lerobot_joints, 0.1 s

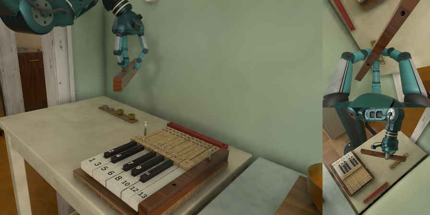R joints -68 44 73 -40 -95 -123, 353 481 222, 6 2 -100, -100 0 -6, 27, tips 0 -22 154, 19 11 153, -18 11 154. Torso joints 792. Base. Camera 513 -300 358, -6 94 -33, 99 8 6
{"j1.pos": -68.5, "j2.pos": 44.0, "j3.pos": 73.2, "j4.pos": -39.7, "j5.pos": -95.3, "j6.pos": -123.1, "grip.pos": 18, "thumb_x.pos": 0.0, "thumb_y.pos": -22.4, "thumb_z.pos": 154.4, "index_x.pos": 18.6, "index_y.pos": 10.7, "index_z.pos": 152.5, "middle_x.pos": -18.4, "middle_y.pos": 10.6, "middle_z.pos": 153.7, "t1.pos": 792.1, "forward.pos": 0.0, "left.pos": 0.0, "turn_left.pos": 0.0}

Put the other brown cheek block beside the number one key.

{"j1.pos": -65.3, "j2.pos": 40.1, "j3.pos": 77.6, "j4.pos": -43.9, "j5.pos": -102.2, "j6.pos": -118.5, "grip.pos": 8, "thumb_x.pos": 0.0, "thumb_y.pos": -5.1, "thumb_z.pos": 146.7, "index_x.pos": 12.0, "index_y.pos": 7.0, "index_z.pos": 149.8, "middle_x.pos": -13.2, "middle_y.pos": 7.5, "middle_z.pos": 151.7, "t1.pos": 792.1, "forward.pos": 0.0, "left.pos": 0.0, "turn_left.pos": 0.0}
